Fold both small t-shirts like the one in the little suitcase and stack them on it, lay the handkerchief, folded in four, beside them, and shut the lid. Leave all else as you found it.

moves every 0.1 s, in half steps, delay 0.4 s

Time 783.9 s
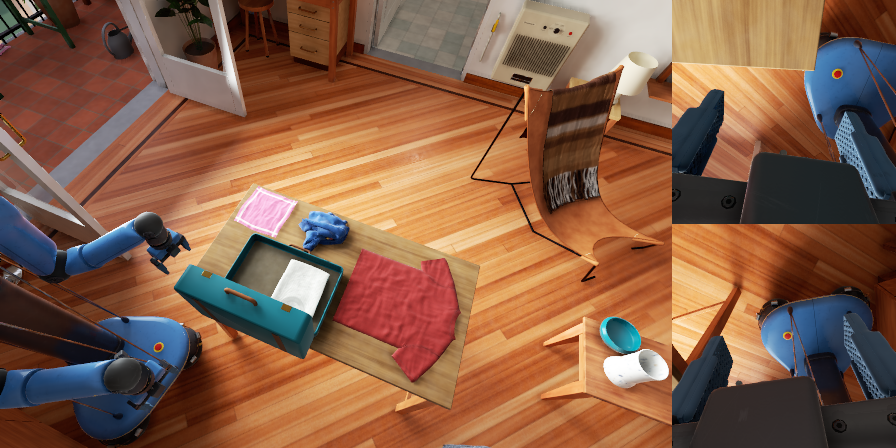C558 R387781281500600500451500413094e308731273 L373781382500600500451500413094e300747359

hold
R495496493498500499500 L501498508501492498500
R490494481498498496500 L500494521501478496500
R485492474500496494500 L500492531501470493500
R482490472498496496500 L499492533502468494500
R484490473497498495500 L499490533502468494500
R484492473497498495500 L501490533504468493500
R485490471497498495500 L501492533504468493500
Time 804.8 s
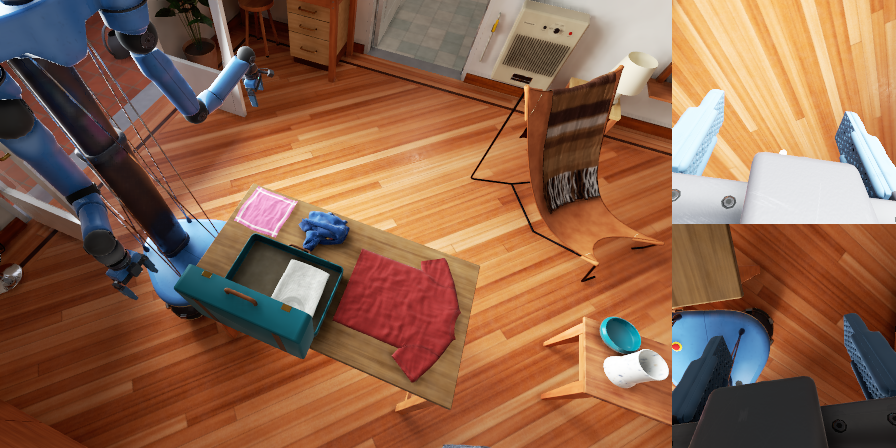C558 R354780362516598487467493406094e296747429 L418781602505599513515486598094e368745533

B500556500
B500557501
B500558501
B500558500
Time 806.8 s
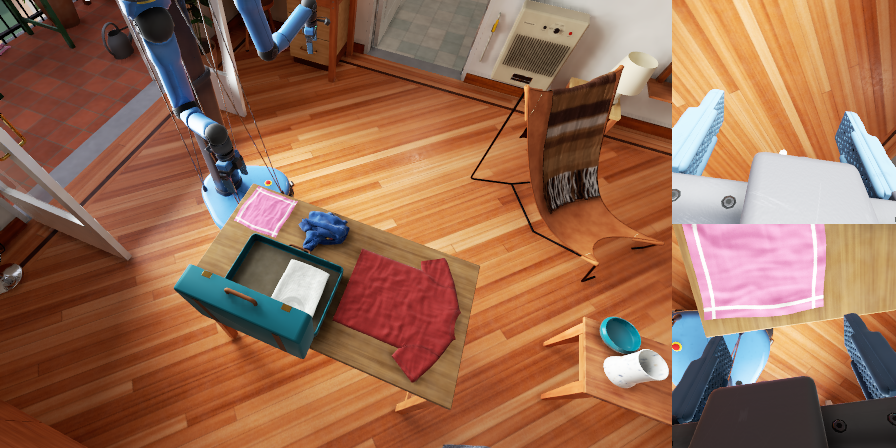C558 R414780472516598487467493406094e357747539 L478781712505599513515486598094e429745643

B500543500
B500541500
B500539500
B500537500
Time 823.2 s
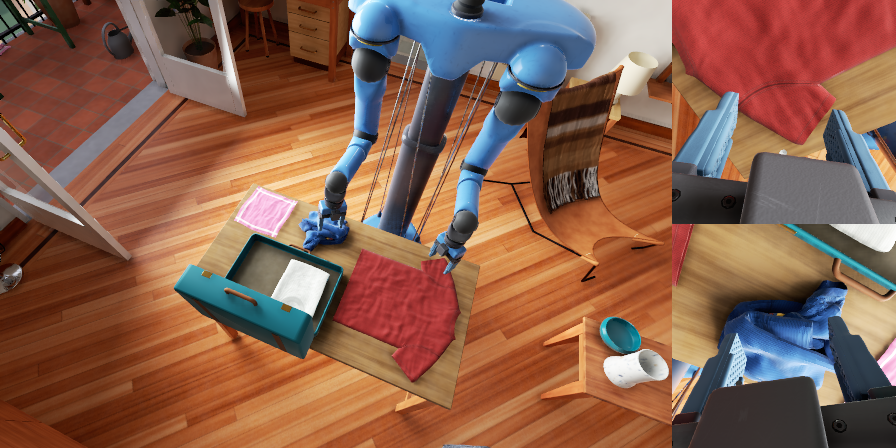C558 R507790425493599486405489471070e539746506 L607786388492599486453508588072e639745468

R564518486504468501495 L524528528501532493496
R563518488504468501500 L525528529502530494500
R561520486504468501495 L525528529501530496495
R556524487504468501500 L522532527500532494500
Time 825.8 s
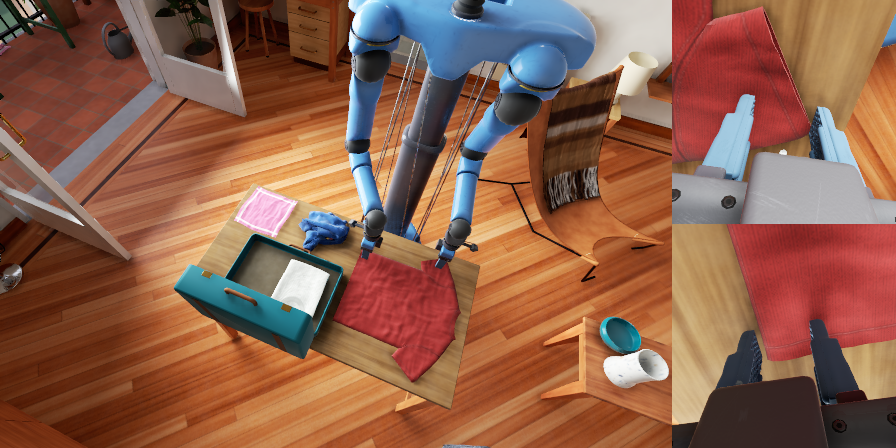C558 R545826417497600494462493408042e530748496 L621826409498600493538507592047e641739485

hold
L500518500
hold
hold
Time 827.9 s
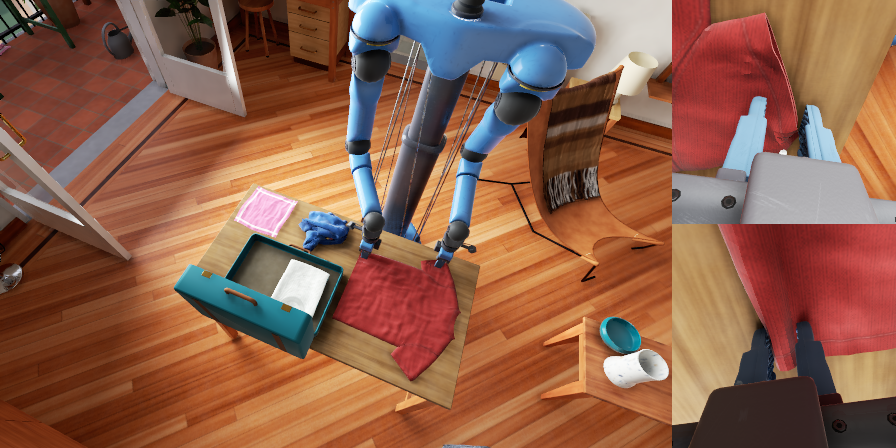C558 R544828416498600494462494408021e531748495 L621828408498600494538506592030e641740484

R498504493500500500494 L496502492499500502490
R497504495500500500494 L496502492500500503490
R497504495 L498504493502500501490
R497504495 L497502495500500500494
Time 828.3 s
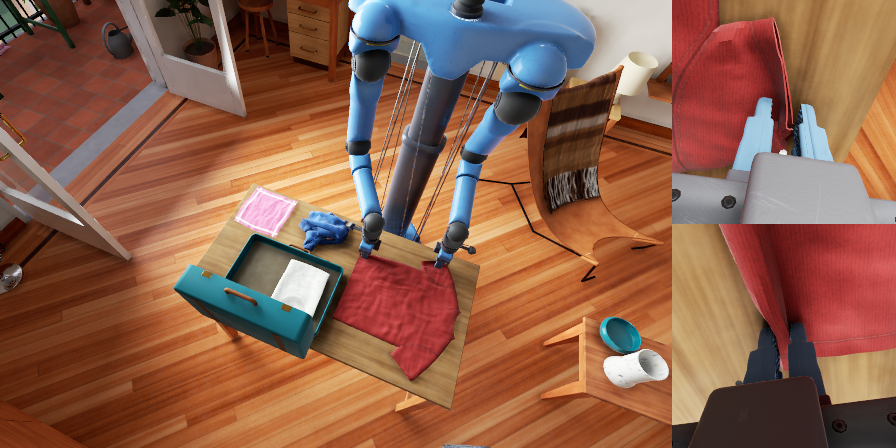C558 R544828415497600494462493408012e531748494 L620828407498600493537507592020e641741482

R497504495 L497502495500500500495
L498502493500500500495
L498502496500500500495
L498502499500500500494
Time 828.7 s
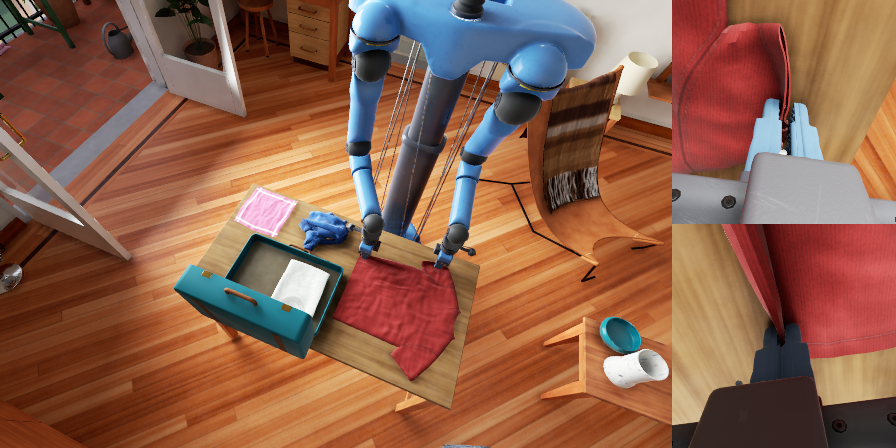C558 R543828413497600493462493408004e531748493 L620828405498600494537507593010e640741481

hold
hold
hold
hold
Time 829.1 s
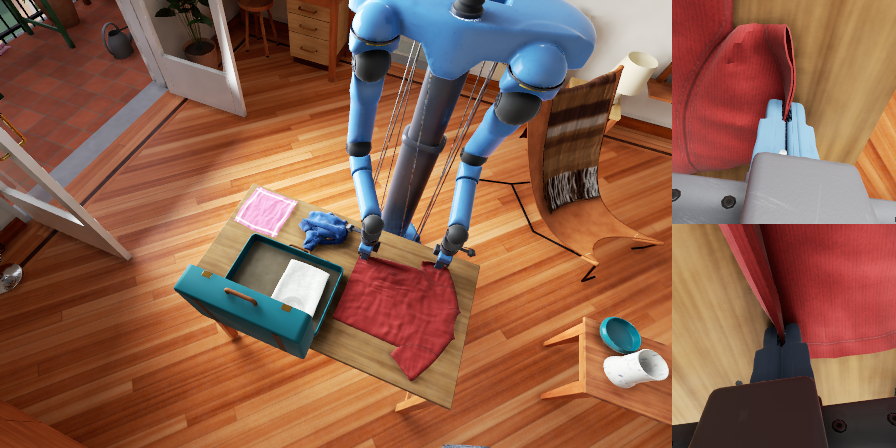C558 R543828413497600494462493408004e531748492 L619828404498600493537507593004e640741480

hold
R498496499 L498486499
R500490497 L498468496
R500486497 L496458492
R498484496 L495456488
R497484495 L493456481
R496484492 L489456473
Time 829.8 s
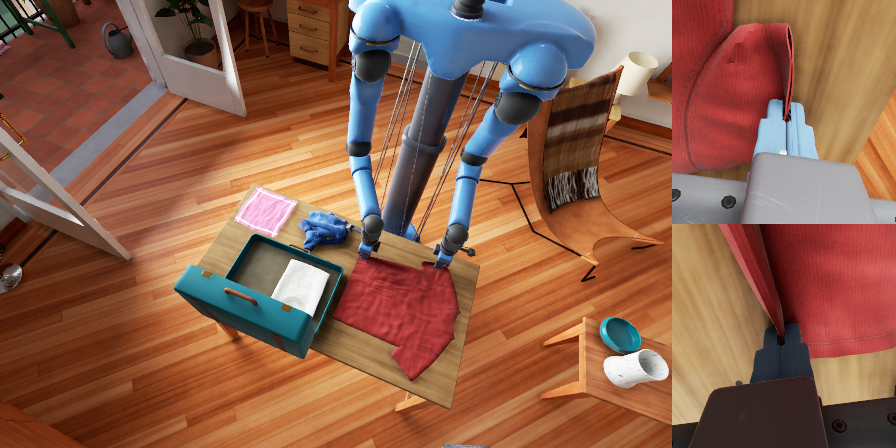C558 R543827412497600494462493408004e531748492 L619827404498600493537507593004e641741481

R495486488 L486456464
R494486485 L484458457
R494486482 L479462448
R491488479 L475468442
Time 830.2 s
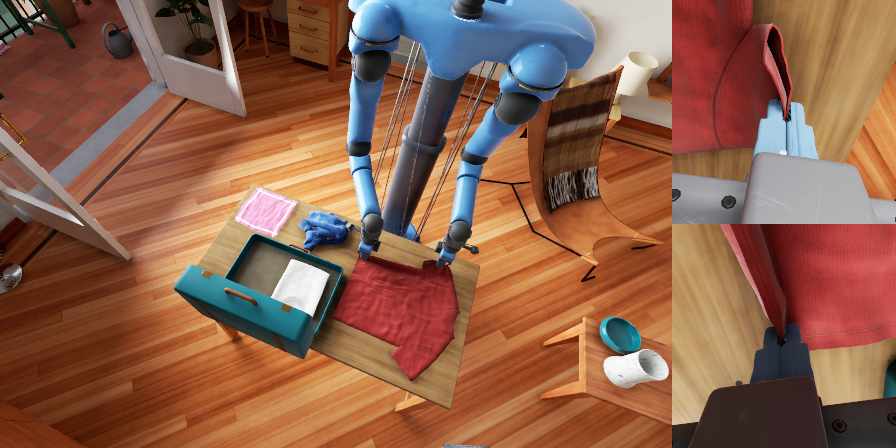C558 R543824411497600494462493408004e531748492 L618817401498600493537507593004e641741480

R490490478504500498500 L475474437503500500500
R491492477511500496500 L473480433504500498500
R491494477514500496500 L471488429504500498500
R489498475514500496500 L471496426506500500500
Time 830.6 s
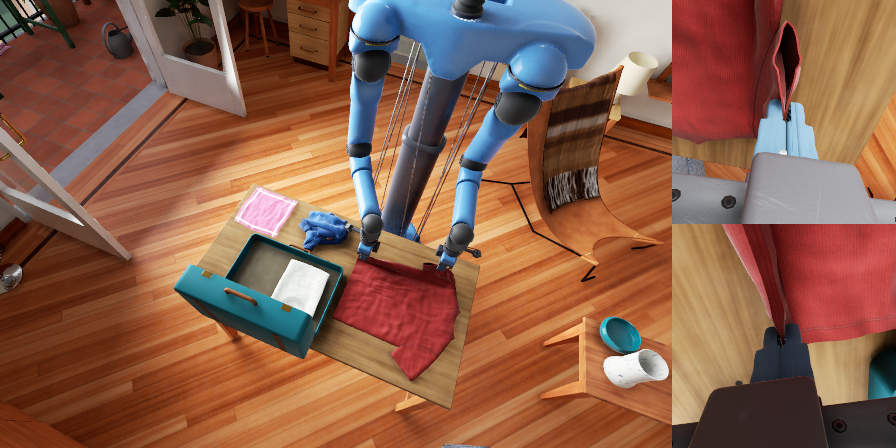C558 R541821408498600494462493408004e532748490 L614808392498600493537507593004e639744472

R489500475514500493500 L473504427506500500500
R491502477514500493500 L473512430504500498500
R491506479514500496500 L473520436505500497500
R493508481514500496500 L475526442505500497500
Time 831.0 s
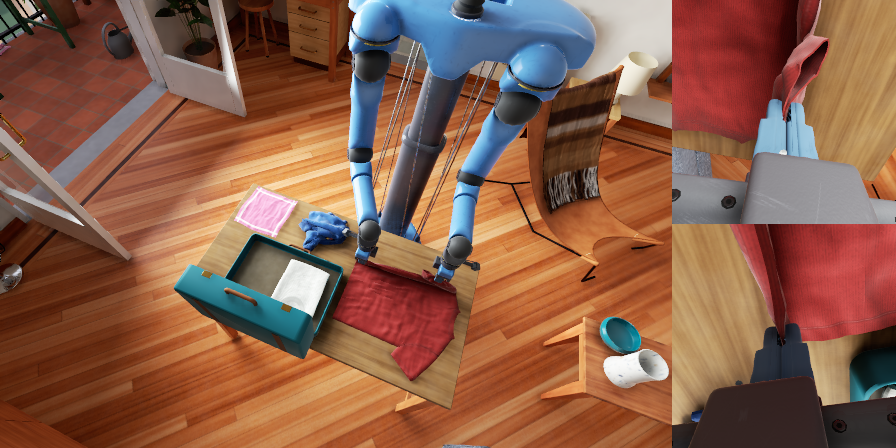C558 R539819403500600500462500408004e532747482 L608803377499600496537504593004e634747455

R493508484514500493500 L479532448504500498500
R494510485514500493500 L483536455504500498500
R495510488514500496500 L487538463504500498500
R495510490514500496500 L488540471504500498500
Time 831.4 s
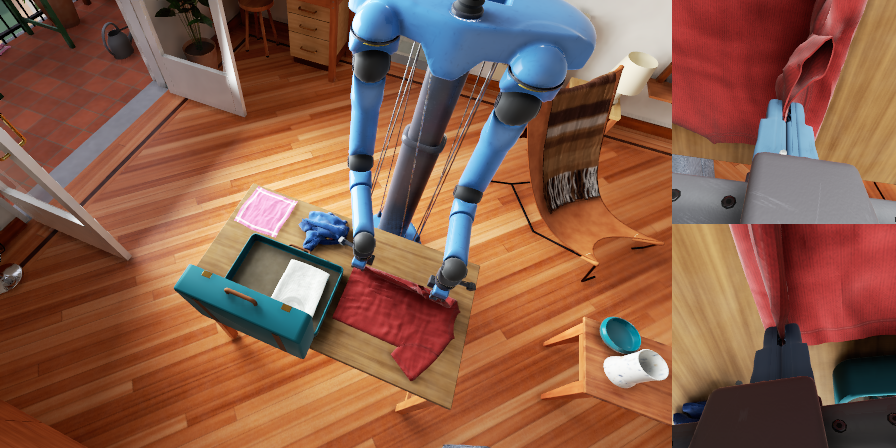C558 R537820398504599511462512408004e532746470 L602806361501600501537499593004e627747437

R498510493512500495500 L491540479504500498500
R498510496512500495500 L494538485504500498500
R498510499515500494500 L498536490504500498500
R498508499512500495500 L498532496504500498500
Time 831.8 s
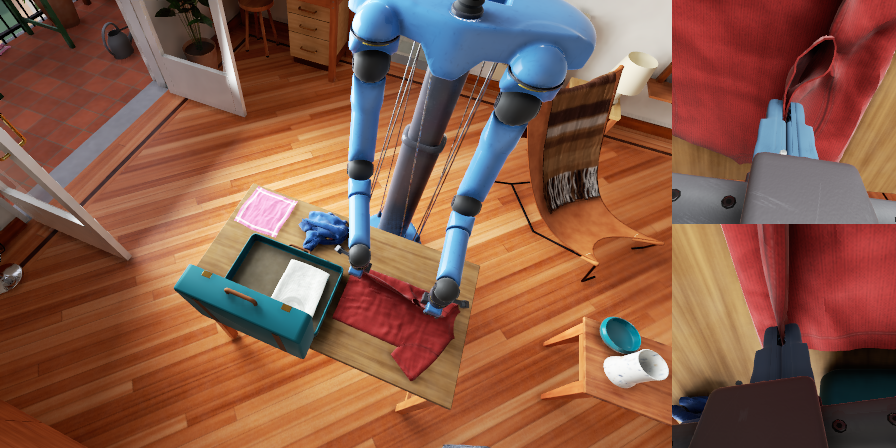C558 R536822394509597521463523410004e531743459 L598814351502600505537495593004e623744423

R500504500508500496500 L500518497
L500504500
hold
R502500501
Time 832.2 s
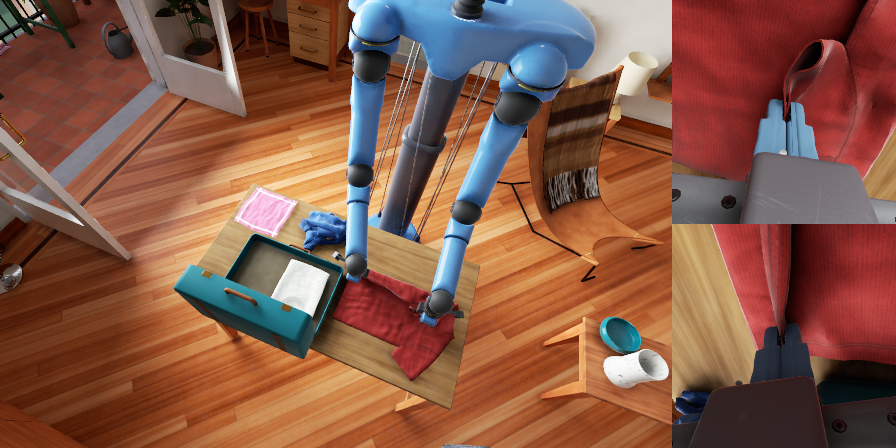C558 R535825393513594532464534413004e530738448 L596823347504600509537491592004e619740414

hold
R498500499500500500516 L500500500500500500515
R497500495 L498500493
R496498492499500502520 L496500489500500500520
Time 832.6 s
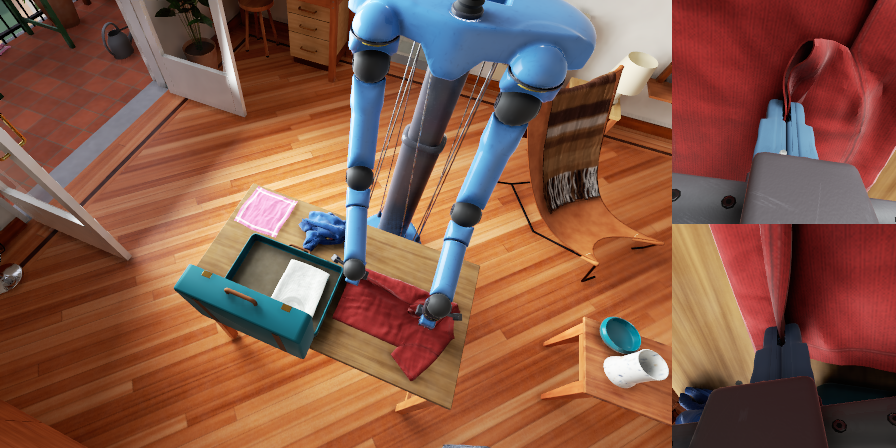C558 R535825393514592535465538415004e530736445 L596825347504599510537489592004e619739412

R496496492497500500500 L496500489499500502500
R498496493497500500518 L498498493496500502523
R498496493496500502500 L498498496
R498494493493500502504 L497498495496500502505
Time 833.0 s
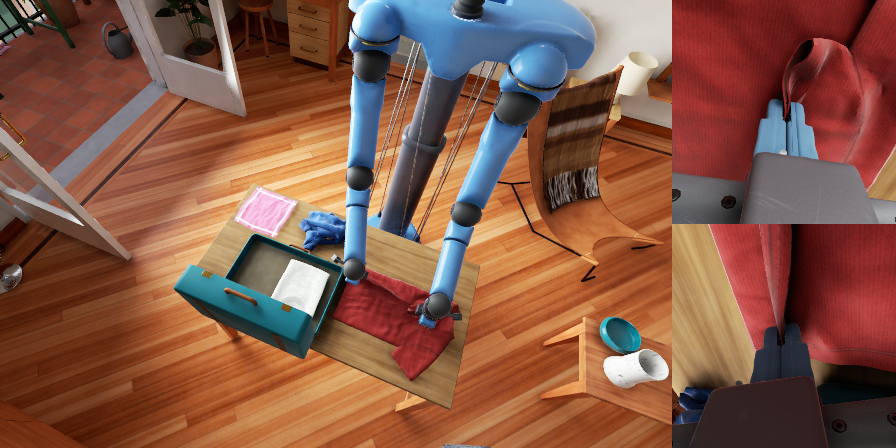C558 R535825393514592535465538415004e530736444 L596825347504599510537490592004e618739412

R496494492489500504500 L496496489493500502500
R493492486486500507504 L494492485492500504505
R493490484484500507500 L493490484492500504500
R493488484484500507503 L491488482492500504504
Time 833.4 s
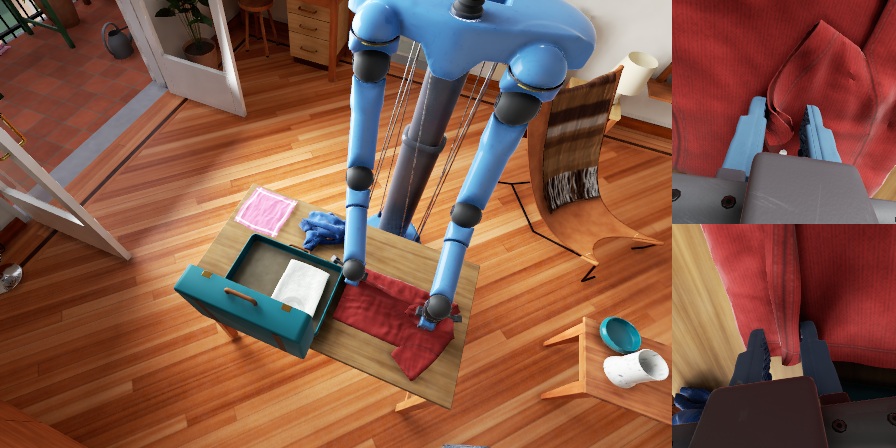C558 R534824391514593533464536414028e530736444 L595825345504600508537491592030e618739411

R491472477481500507500 L490472478485500506500
R486458467477500509503 L488452471481500507504
R486452464475500511500 L489444470479500509500
R487454466477500509500 L489448473481500507500
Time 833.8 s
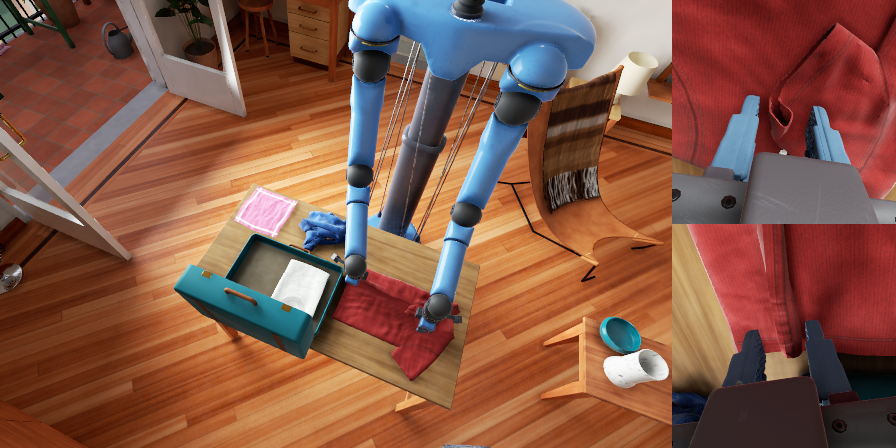C558 R533823388510597523463525411036e530739450 L594824342501600502537498593040e618739412

R493472481485500506500 L493470484489500504500
hold
R500500500 L498500499
L500500500
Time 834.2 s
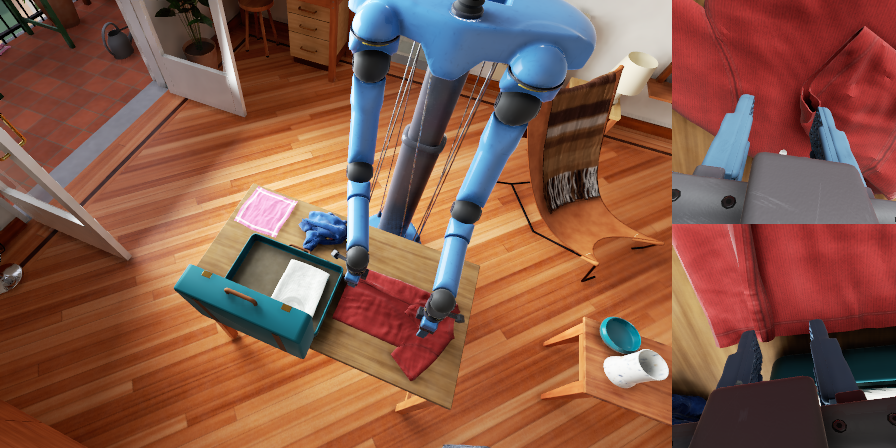C558 R530814381503600507462507408042e531742456 L591815335496599489537512592048e620741416

R500500494499500502500 L498500496499500502500
R488500471488500505500 L489500473492500504500
R477500447477500509500 L479498448485500506497
R472502434473500511500 L472498437482500506500
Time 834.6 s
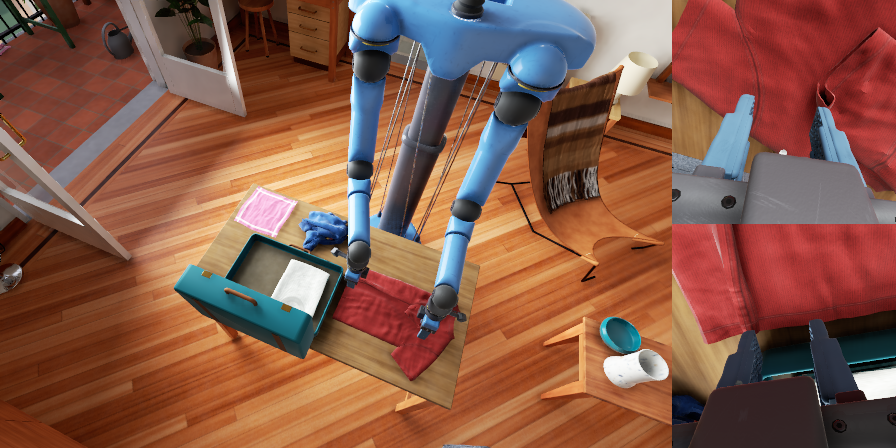C558 R529811379500600500462500408042e531742458 L590811333494599484537517591048e620742417

R473502430473500511497 L470500436481500507500
R471500431471500512500 L470500436482500509500
R473498433471500512500 L472500437482502509500
R475496434470500511500 L473498438481502507500
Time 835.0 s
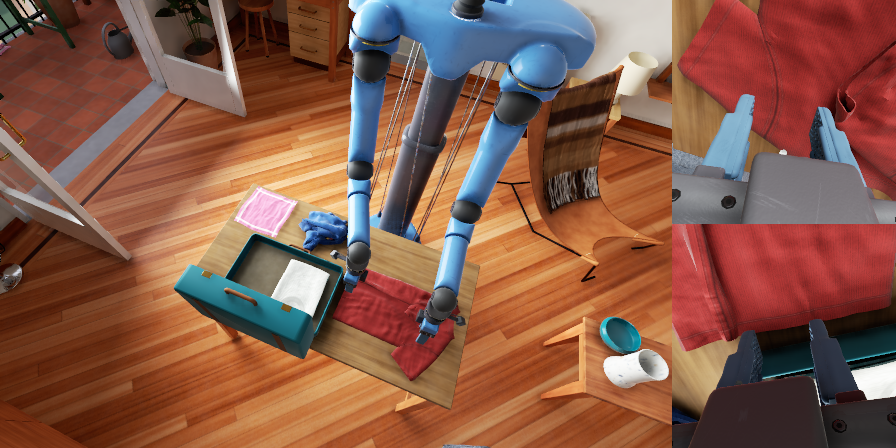C558 R527811373496600491462490408042e531742457 L588811327492597478536523590048e619740414

R475496440473500511500 L475496442482500506500
R484498466484500507500 L483496465
R495498488
L500500500499500502500
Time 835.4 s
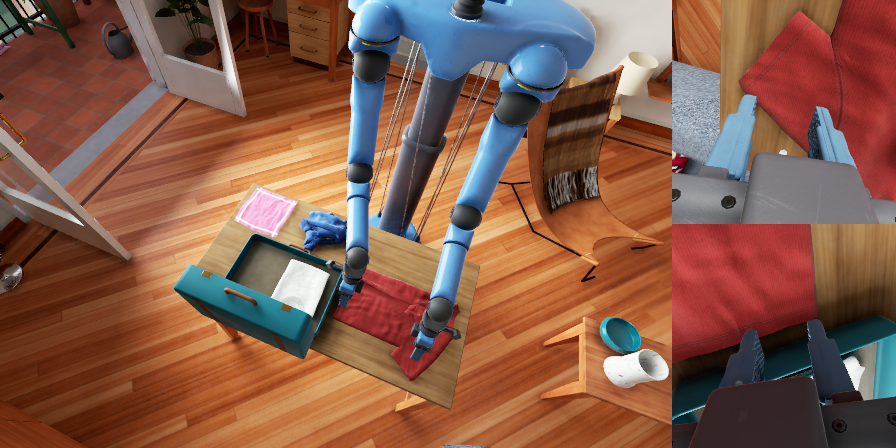C558 R520811357487595471464468412039e530740453 L581811313486593465535537586045e616736406

hold
hold
hold
hold
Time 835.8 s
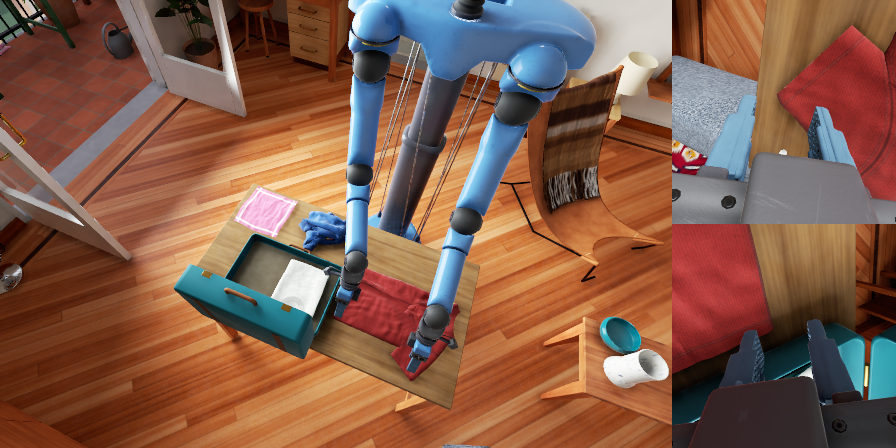C558 R517811349483589459466455417039e530739451 L578811305484589458534545583045e614732400

hold
hold
Re500508503 L502498501e502510504
Re500516506 Le502518507
